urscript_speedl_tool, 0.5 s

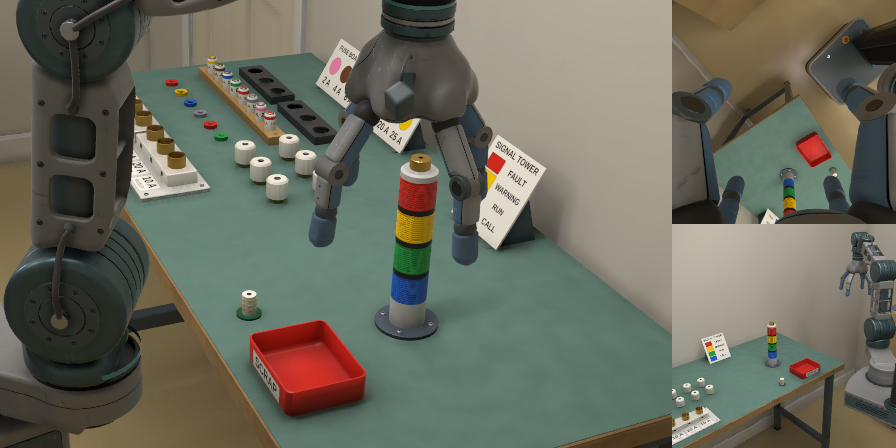R 78 440 876, 0 100 0, -57 0 82, 149, tips 0 -84 158, 84 0 158, 0 84 158, -84 0 158. Base. Camera 852, 2 47 88, 100 -5 0

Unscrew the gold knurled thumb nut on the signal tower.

speedl(in_tool([0.000, 0.000, 0.000, 0.00, 0.00, 0.00]), a=5)
rq_move(82)
set_thumb([0.000, 0.040, -0.001])
set_index([-0.035, 0.000, 0.000])
set_middle([0.000, -0.035, 0.000])
set_ring([0.035, 0.000, 0.000])
set_base([0.000, 0.000, 0.000])
